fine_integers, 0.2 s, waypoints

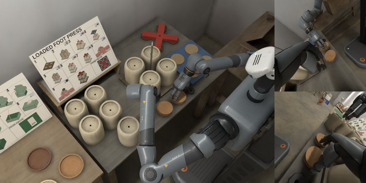R 396 -29 77, 0 1 -100, 5 100 1, 95, tips 17 -9 123, 29 103 125, 6 102 125, -13 41 66. L 426 187 198, 0 0 -100, 5 100 0, 21, tips 16 -28 123, 25 -66 125, 6 -66 124, -13 -40 67. Base. Camera 0 740 1399, 37 -38 -84, -72 -70 0
39598,-2864,7676,-752,-31398,-161,9545,1683,-939,12299,2871,10264,12451,560,10249,12459,-1314,4056,6623,42625,18657,19760,745,31395,-6,2098,1625,-2829,12338,2523,-6602,12504,560,-6551,12411,-1310,-4024,6670,0,0,0

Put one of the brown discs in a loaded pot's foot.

39608,-2859,6564,-752,-31400,-168,9545,1698,-882,12303,2828,10272,12423,560,10269,12458,-1327,4014,6595,42621,18653,19761,744,31394,-8,2126,1630,-2814,12341,2510,-6562,12501,560,-6556,12408,-1312,-4024,6681,3,-2,-2
